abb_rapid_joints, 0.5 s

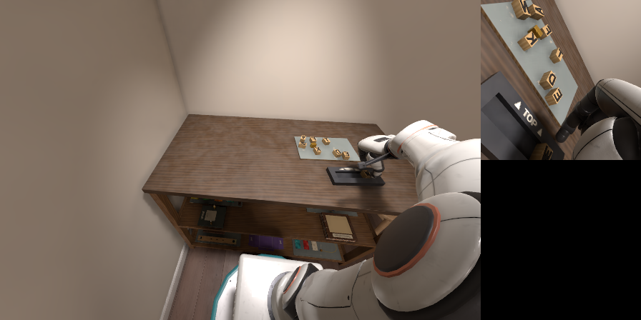R joints 37 -9 121 12 31 -74, 502 -302 59, 4 -43 -90, 99 10 -1, 23, tips 22 35 176, 22 97 178, 10 63 93, -13 58 82, -30 58 74. Torso joints 328. Base. Camera 20 165 546, 69 8 -72, 11 -99 0
MoveAbsJ [36.8,-9.3,121.4,12.4,30.7,-74.0], vmax, fine, tool0;
g_MoveTo 23.2;
Set_thumb [21.9,35.2,176.4];
Set_index [21.8,96.7,178.0];
Set_middle [9.6,62.7,92.9];
Set_ring [-13.3,58.4,82.2];
Set_little [-30.4,57.5,74.5];
Set_torso [327.9];
Set_base [0.0,0.0,0.0];

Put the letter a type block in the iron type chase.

MoveAbsJ [32.0,-6.1,115.7,22.1,39.3,-95.2], vmax, fine, tool0;
g_MoveTo 21.2;
Set_thumb [21.8,35.4,176.4];
Set_index [21.4,96.5,178.0];
Set_middle [9.1,60.5,103.2];
Set_ring [-14.0,57.0,91.5];
Set_little [-30.3,55.8,81.2];
Set_base [0.0,-0.1,0.0];
